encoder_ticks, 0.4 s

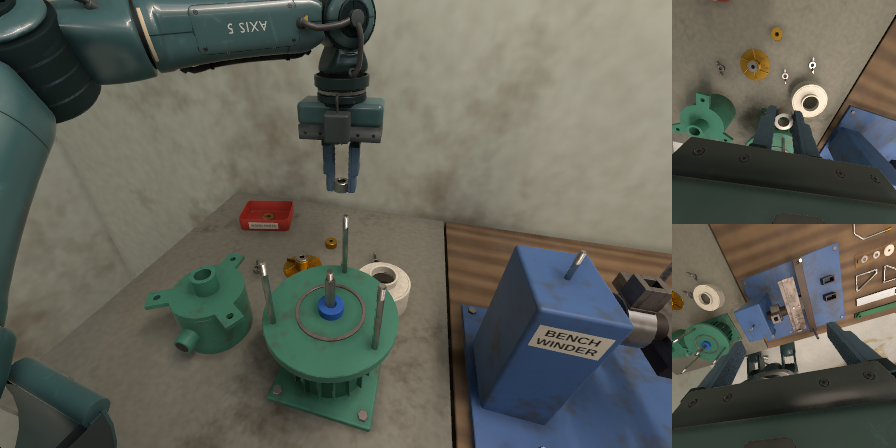R joints 152 29 -123 75 -41 107 -142, 423 -201 381, 0 0 -100, 0 -100 0, 110. L joints 124 33 -109 84 -63 93 -122, 498 172 214, 2 0 -100, 18 -98 1, 22. Torso joints 292. Base. Head 21 34. Camera 112 32 418, 77 30 -57, 36 -93 0
3774,2378,650,2906,1580,3266,433,110,3457,2419,810,3000,1334,3108,658,22,292,0,0,2048,2289,2440

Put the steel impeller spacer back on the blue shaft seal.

3774,2378,650,2906,1579,3265,433,110,3555,2461,853,3178,1418,3136,778,0,292,0,0,2048,2289,2439
